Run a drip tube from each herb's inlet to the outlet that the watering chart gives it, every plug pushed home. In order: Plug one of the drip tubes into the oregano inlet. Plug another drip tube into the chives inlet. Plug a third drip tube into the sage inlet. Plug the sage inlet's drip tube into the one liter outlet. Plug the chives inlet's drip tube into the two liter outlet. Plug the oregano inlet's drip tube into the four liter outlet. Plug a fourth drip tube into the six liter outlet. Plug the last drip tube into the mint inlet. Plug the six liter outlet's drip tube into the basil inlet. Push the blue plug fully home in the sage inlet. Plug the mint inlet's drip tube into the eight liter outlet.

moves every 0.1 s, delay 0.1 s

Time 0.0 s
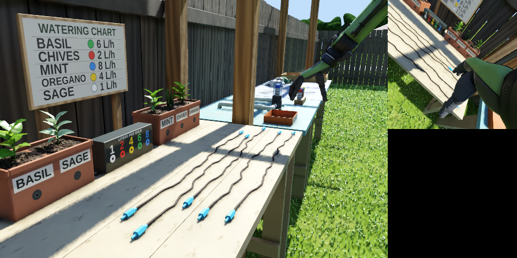C516 R612550533500600500403500523096t515488623i521606624m504606625r487607622e674446505

hold
Rm500498500
Ri498500500m500481499r500489501
Ri496500500m500456485r500458494
Ri495500500m502446462r502437467
Rm502460457r503451448
Ri498500500m502484470r502480458
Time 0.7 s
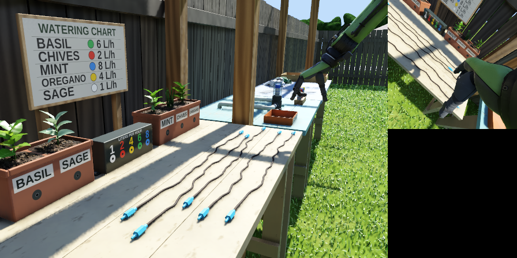C516 R612550533500600500403500523076t515488623i517605624m505552598r489549601e674446505

Rr501497480
Rm500499494r500499493
Rt500501500i500499500m500500496r500500495
R498499501502499499500t500509501i500491501m500500497
R496497503505497499500t500514501i500488501
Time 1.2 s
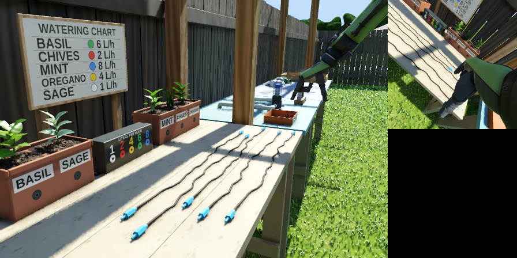C516 R612550533500600500403500523071t515488623i515605624m506544576r490540568e674446505

R495498504510497498500t500514499i500485495
R495500504514500496500t500512493i500486489
R496500503517503495500t500513485i500487483
R497498502518504495500t501510485i501489488
R500495501518504495500t501511489i501490494
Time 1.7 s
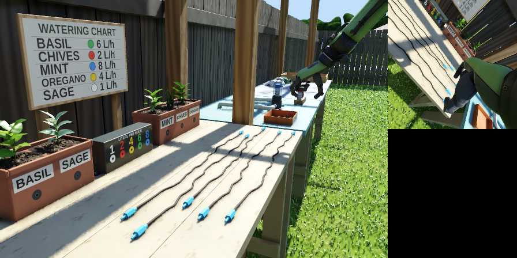C516 R610550536507597523403501523034t516513614i516579610m506544575r490540566e672444505

R502493501517504495500t501511495i501490499
R504490501517504494500t501510498i501495500
R506488500517504493500t500502500i500496500
R507486500517503493500t500499500i500498500
R508486502515502493500t500499500
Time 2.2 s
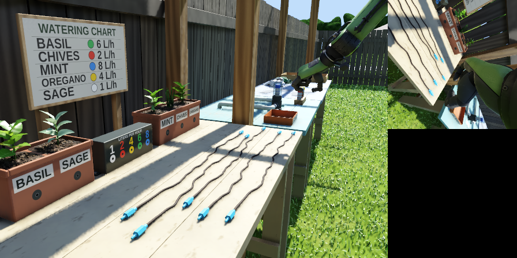C516 R612544538519584550405503531017t517524606i517568608m506544574r490540566e672445505

R508492504512500493500t500503500
R506504506507497494500t500501499i500497499
R502509504503496496500t500505498i501493497m500500497r500500498
Rt500501500i500498500m500500499r501500500
Rt501505499i501497499m500500498r500500498
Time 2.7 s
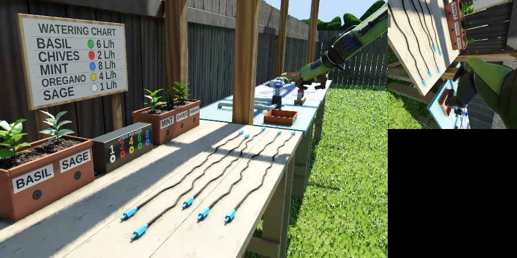C516 R615543540525573563405508529012t517527605i518563606m506544573r490540565e682457501

R498500500500500500500t500500501i499504501m500500502r500500501
Rt500499501
hold
Ri500501501 B504500495
B514500483
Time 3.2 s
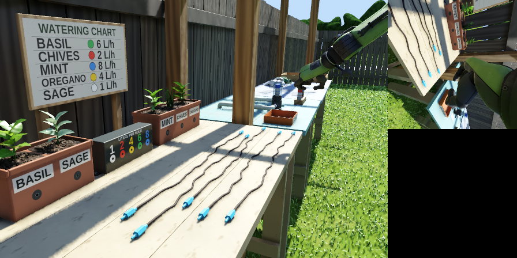C516 R615543540525573563405508529013t517527606i517567607m506544574r490540566e683458500

B527499466
R497501501 B539498450
B549497439
R499501501 B555497433
B557496430
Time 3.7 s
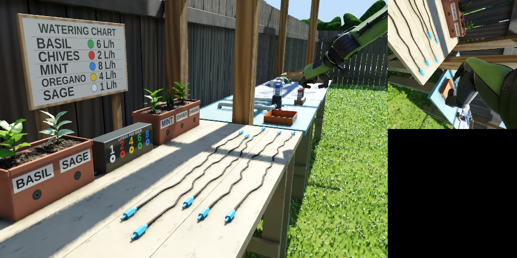C516 R624543552535573558411508544013t517527606i517567608m506544574r490540566e685458501

B554497432
B548497440
B540498451
B528499465
R501499499 B514499484
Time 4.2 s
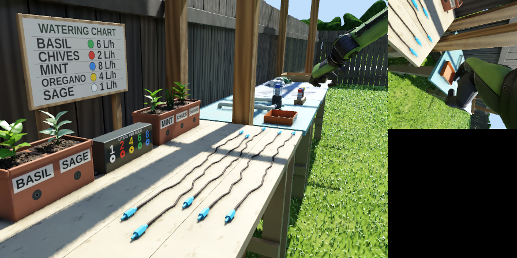C516 R640544565547573549422508563013t517527606i517567608m506544574r490540566e688457502

R500499498 B509500502
B519500518
B535501533
R493501504 B547501544
B552502549
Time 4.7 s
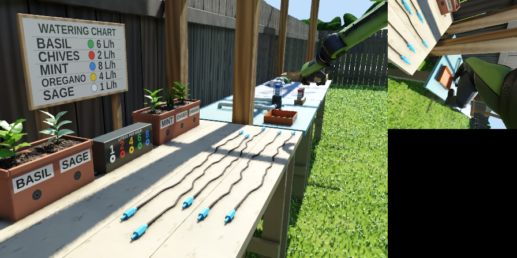C516 R624543571544574552419507559013t517527606i517567608m506544574r490540566e677459509

B549502545
R501499497 B538501536
B522500520
R507497496
R506498498
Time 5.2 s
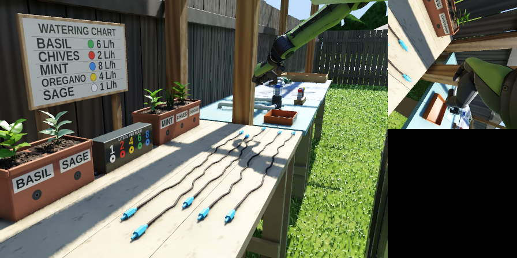C516 R582544581538573557413508548013t517527606i517567608m506544574r490540566e643459527

R503499500
hold
hold
R498500500
hold
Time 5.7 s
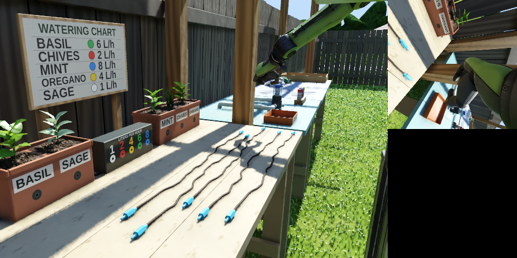C516 R584543581538573556413508548013t517527606i517567608m506544574r490540566e643458527

hold
hold
hold
hold
R500503500e500503500
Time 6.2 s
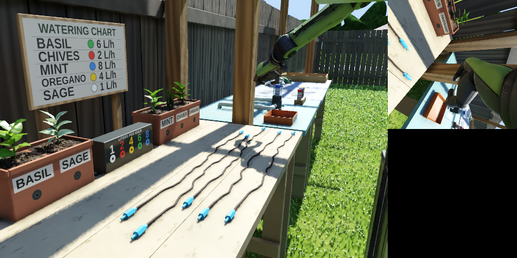C516 R584543581538573556413508549013t517527606i517567608m506544574r490540566e643458527

R500509499e500509500
R500516499e500516500
R500521500e501523499
R499526501e504533494
R499527500e504536493
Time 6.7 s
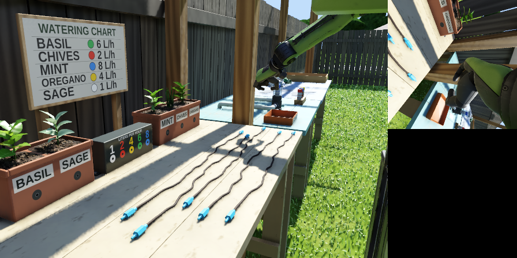C516 R585550581538573556413508549013t517527606i517567608m506544574r490540566e643465527

R500524499e502528497
R500521500e500521500
R500520500e499520501
R500521500e500522500
R500521500e500522499
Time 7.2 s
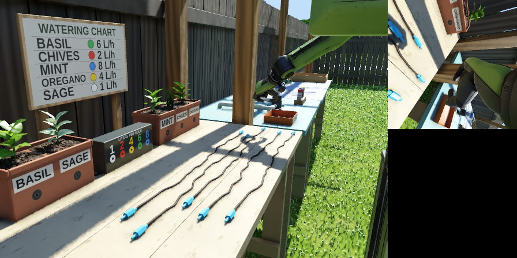C516 R584564581538573556413508549013t517527606i517567608m506544574r490540566e644480525

R500519500e499518501
R500518500e499517502
R499520500e500520500
R499522500e500523499
R500522500e500522500
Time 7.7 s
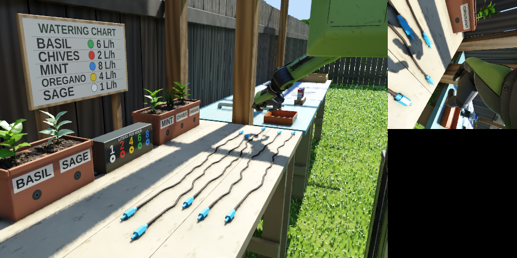C516 R584574581538573556413508549013t517527606i517567608m506544574r490540566e644491525

R500520499e499518502
R500516499e496508507
R500510500e495500508
hold
hold
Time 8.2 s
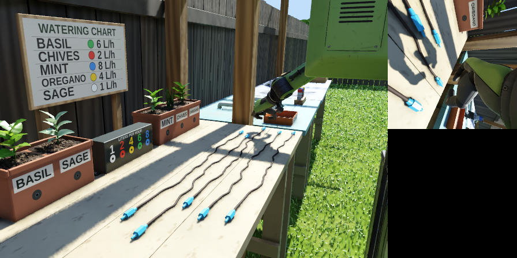C516 R584583581538573556413508549013t517527606i517567608m506544574r490540566e643498527

hold
hold
hold
R498509502497498503500
R497518504495497507500
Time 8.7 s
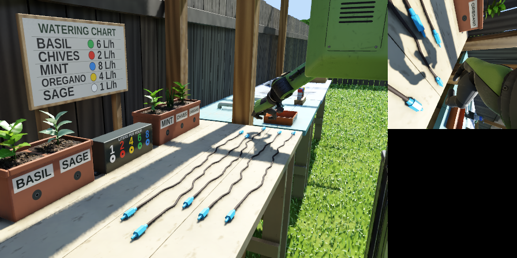C516 R584583581537574556413508548013t517527606i517567608m506544574r490540566e643497527

R498522505495497508500
R498521503496497507500
R498518502497497505500
R498515501498498504500t500503500i500497500
R499510500499499503500t500504498i500496498m500500499r500500499
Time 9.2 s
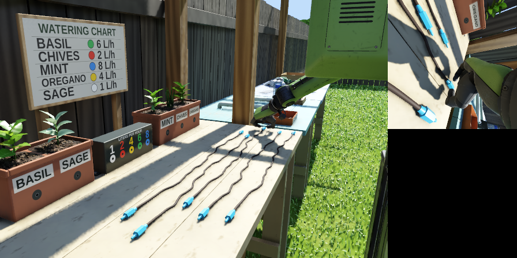C516 R583594583525582552410501543013t517527606i517567608m506544574r490540566e646509521

R499506500t500502500i500498500m501500500r500500501
R499503500t501503499i501496499m500500499r500500499
Rt501508497i501492497m500500497r500500497
hold
Rt501508497i501492497m500500497r500500497
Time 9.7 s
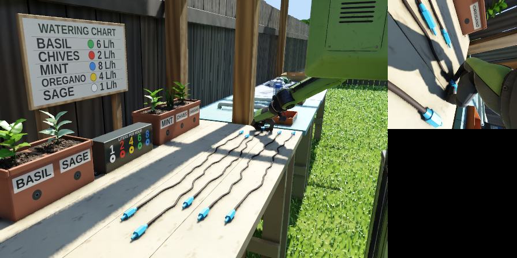C516 R583596583523582552410499543003t517534604i518560605m506543572r490540564e646513519

R501501500t502516493i503486493m500500497r500500497
R501500500t503521489i504481489m500500497
R498497501502500497500t503520488i504481488m500500497r500500497
R495492501505500493500t503522486i505478486m500500497
R491486500508499490500t502521487i504480488m500500497r500501497
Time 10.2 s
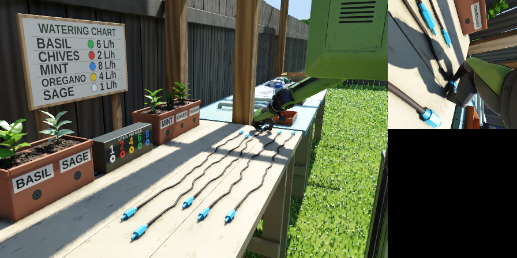C516 R582595583526581553409501543001t518536605i519559606m507544567r490540559e646513519

R488482498509497487500t501517490i503484491m500500497r500501497
R485480497509495485500t501513492i503487493m500500497
R483481497509494484500t500510494i501490495r500501498
R481483497507493484500i502490495m500501499
R479485496506492484500t500511493i502489494m500502499r500502499
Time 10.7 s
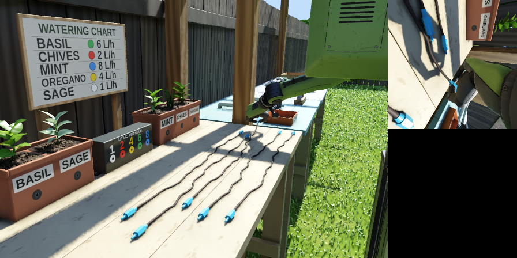C516 R576585582539563567409518537001t518535606i518559607m507544563r490542556e642519518

R478486495505491484500t501510494i502490495
R478487495504491484500r500501500
R477489495503490484500t501512494i502489494
R477491496502489484500t501511494i502490494
R477492496501489484500i502489494m500500501
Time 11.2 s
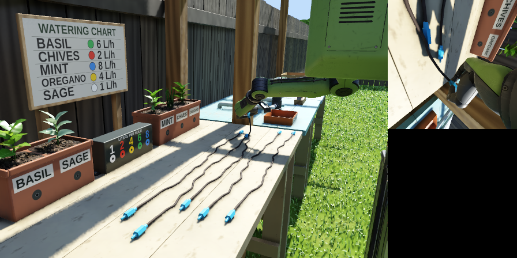C516 R564578580543546578412542523002t518535606i518558607m507545562r490544555e633532514

R477493495500489485500t501514492i503487493
R477494495500489485500t501517490i503485491r500500501
R477495495499488485500t502519488i504483489
R477496495498488485500
R478497495498488486500
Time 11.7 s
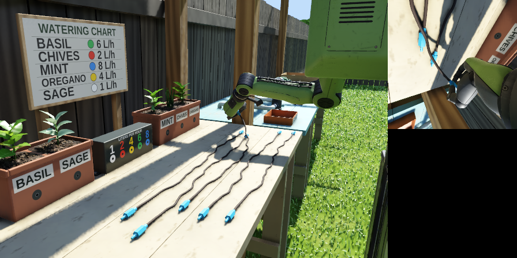C516 R551574578537536586424565506001t518535606i518558607m507545563r490544556e618542509

R478498496497488486500t501516490i503485491
R478498496497488486500t501514492i503487493m500500499r500500499
R478499496496487486500t500510494i502490495
R478500496496487486500
R477501496495487487500
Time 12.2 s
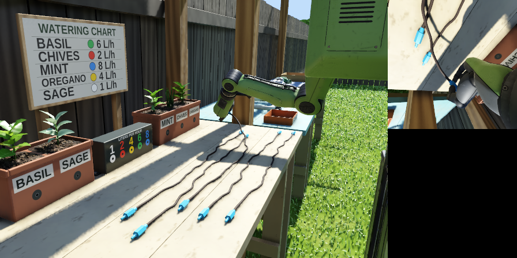C516 R539574576525533591444582486002t518535606i518558607m507545562r490544555e603546506

R477502497495487487500t501513493i502488493m500500501
R477503497494487488500t501512494i502489494
R477504498494487488500
R477505499493488489500t501511494
R477507500493489490500t501513493i501488493r500500501
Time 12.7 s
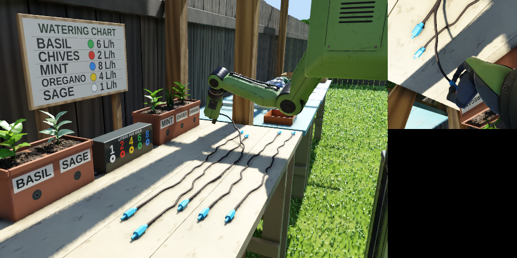C516 R527575575512538592470589467002t518535606i520558607m507545563r490544555e587547505

R479508500493491492500t501510495i501490495
R482509501494493494500t501510494i502490495
R489505501497496497500
R496502500
hold
